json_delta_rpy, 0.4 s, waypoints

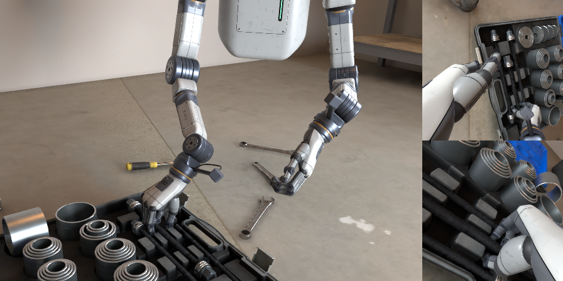R 437 -197 44, 6 -5 -100, 71 -70 8, 8, tips 14 30 124, 15 62 125, 6 44 74, -10 40 66, -22 39 59. L 413 42 232, 1 -95 -32, -64 -26 73, 0, tips 64 -95 79, 23 -81 105, 5 -84 112, -13 -78 106, -31 -69 91. Camera 1288 18 643, -92 -11 -38, -13 99 4

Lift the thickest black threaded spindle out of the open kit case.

{"right": {"position": {"x": -1.3, "y": -1.5, "z": -5.9}, "rotation": {"roll": -0.1, "pitch": 0.0, "yaw": -0.1}, "grip": 0.00, "thumb": {"thumb_x": 0.1, "thumb_y": 7.3, "thumb_z": -0.2}, "index": {"index_x": 0.3, "index_y": -6.1, "index_z": 0.1}, "middle": {"middle_x": -0.6, "middle_y": 0.0, "middle_z": -0.3}, "ring": {"ring_x": 0.0, "ring_y": 0.1, "ring_z": 0.8}, "little": {"little_x": 0.2, "little_y": -0.3, "little_z": 0.6}}, "left": {"position": {"x": 0.0, "y": 0.0, "z": -0.3}, "index": {"index_x": -0.1, "index_y": 0.0, "index_z": 0.0}, "middle": {"middle_x": 0.0, "middle_y": 0.1, "middle_z": 0.0}, "ring": {"ring_x": 0.0, "ring_y": 0.1, "ring_z": -0.1}, "little": {"little_x": 0.0, "little_y": 0.1, "little_z": 0.0}}}
